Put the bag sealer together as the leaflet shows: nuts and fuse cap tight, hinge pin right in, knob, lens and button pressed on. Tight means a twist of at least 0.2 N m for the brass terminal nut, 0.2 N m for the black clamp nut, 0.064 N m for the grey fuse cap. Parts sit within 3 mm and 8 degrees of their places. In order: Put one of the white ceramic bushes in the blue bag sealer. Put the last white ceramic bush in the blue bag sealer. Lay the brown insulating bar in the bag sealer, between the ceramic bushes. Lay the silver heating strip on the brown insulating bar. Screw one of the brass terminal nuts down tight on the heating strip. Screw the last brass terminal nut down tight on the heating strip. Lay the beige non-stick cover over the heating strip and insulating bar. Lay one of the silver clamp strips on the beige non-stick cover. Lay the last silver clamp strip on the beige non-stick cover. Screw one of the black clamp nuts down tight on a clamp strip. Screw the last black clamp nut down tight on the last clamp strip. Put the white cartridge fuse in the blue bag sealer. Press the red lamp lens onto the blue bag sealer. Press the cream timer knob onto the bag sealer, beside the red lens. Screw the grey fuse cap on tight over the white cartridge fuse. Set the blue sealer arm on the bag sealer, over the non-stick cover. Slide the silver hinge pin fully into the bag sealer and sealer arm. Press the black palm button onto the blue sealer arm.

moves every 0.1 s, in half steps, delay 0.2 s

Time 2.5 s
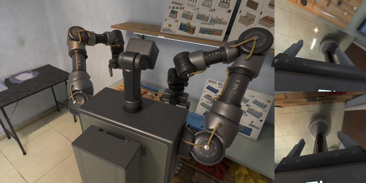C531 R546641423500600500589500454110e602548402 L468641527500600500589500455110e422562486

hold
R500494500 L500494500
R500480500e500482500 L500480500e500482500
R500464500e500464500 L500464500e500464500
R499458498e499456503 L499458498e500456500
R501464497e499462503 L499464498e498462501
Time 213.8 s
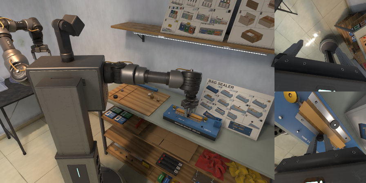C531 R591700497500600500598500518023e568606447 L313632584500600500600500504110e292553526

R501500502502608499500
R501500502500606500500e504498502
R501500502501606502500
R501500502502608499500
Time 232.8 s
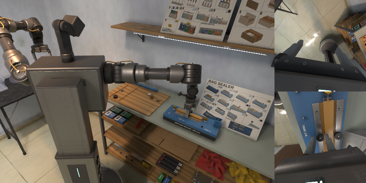C531 R591701497500600500522500598031e569597452 L313632585500600500600500504110e292553526

R499500498500394500500
R499500498500394500500e500488507
R500500500500392500500
R502498499500392500500
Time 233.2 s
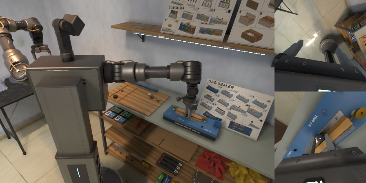C531 R591701497500600500445500583031e569594453 L313632585500600500600500504110e292553526

R500498500500392500500e501490509
R500500500500392500500
R500500500500392500500
R499500498500392500500
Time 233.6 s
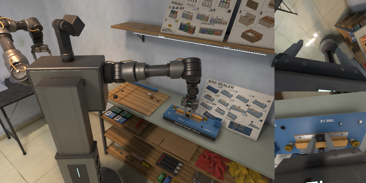C531 R591701497500600500404500528031e569591455 L313632585500600500600500504110e292553526

R498500501500400500500e500490507
R500500500500436500500
R500500500
hold
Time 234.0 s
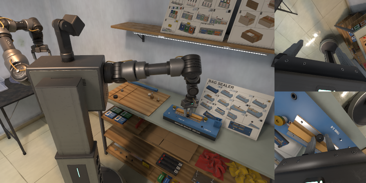C531 R591701497500600500410500455031e569589457 L313632585500600500600500504110e292553526

R500500500500500500500
R500500500500500500481
hold
hold
hold
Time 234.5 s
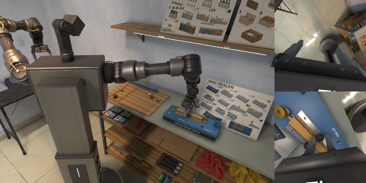C531 R591701497500600500412500452031e569589458 L313632585500600500600500504110e292553526

hold
hold
R499498498500508500500
R499498498500544500500
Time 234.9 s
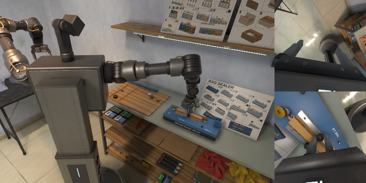C531 R591701497500600500412500452025e569589458 L313632585500600500600500504110e292553526

R499498498500584500500
R499498498500604500500e500516484
R499498498500608500500
R499498498500608500500
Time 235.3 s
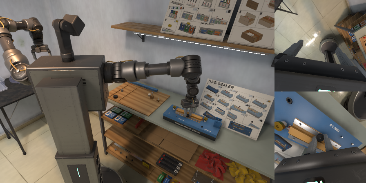C531 R591701497500600500400500502025e569591456 L313632585500600500600500504110e292553526

R499498498500608500500
R499498498500608500500
R499498498500608500500e499514487
R497498499500608500500
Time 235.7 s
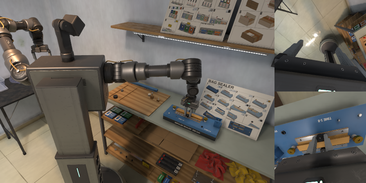C531 R591701497500600500432500574025e569593454 L313632585500600500600500504110e292553526

R497498499500608500500
R497498499500608500500e499514487
R497498499500608500500
R498498501500608500500
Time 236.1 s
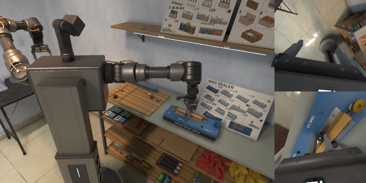C531 R591701497500600500507500600025e569596452 L313632585500600500600500504110e292553526

R498498501500608500500e499516491
R498498501502608499500
R498498501502610499500
R498498501501608502500
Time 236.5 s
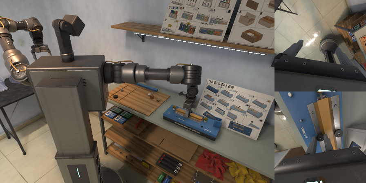C531 R591701497500600500577500564025e569600450 L313632585500600500600500504110e292553526

R500498500501608502500e499516491
R500498500500608500500
R500498500500608500500
R500498500500610500500e499518491
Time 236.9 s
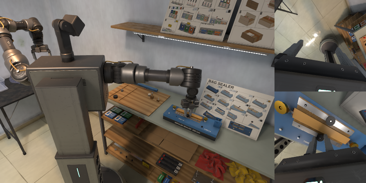C531 R591701497500600500599500490025e569602449 L313632585500600500600500504110e292553526

R501498502500602500500
R501498502500566500500
hold
hold
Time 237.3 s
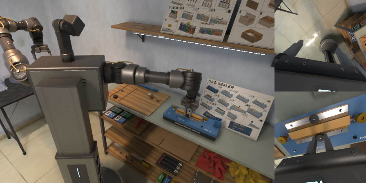C531 R591701497500600499571500430025e568605448 L313632585500600500600500504110e292553526

hold
hold
R499496498
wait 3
R499496498500546500500
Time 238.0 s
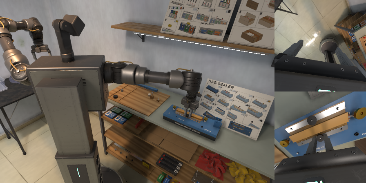C531 R591701497500600500570500429025e568605448 L313632585500600500600500504110e292553526

R499496498500582500500
R499496498500564500500e499514494
hold
R499498498500504500500
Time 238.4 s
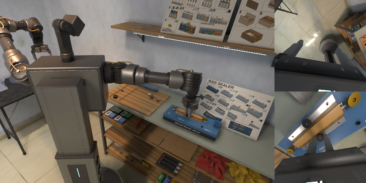C531 R591701497500600500538500408023e568607447 L313632585500600500600500504110e292553526

hold
R499498498500508500500
R499498498500546500500
R499498498500578500500
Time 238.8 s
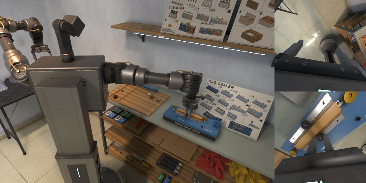C531 R591701497500600500535500406023e568607447 L313632585500600500600500504110e292553526

R500498500500562500500
hold
hold
hold
